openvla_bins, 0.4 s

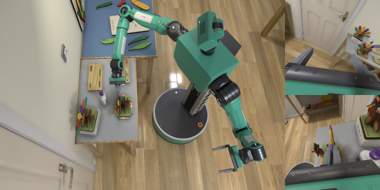R -174 -10 1685, 3 97 24, -100 3 -2, 5. L 415 361 1298, -88 30 35, -25 -95 19, 110. Base. Camera 1734, 1 -39 -92

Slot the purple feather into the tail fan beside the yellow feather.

128 133 134 128 128 128 1 128 128 128 128 128 128 255 128 128 128
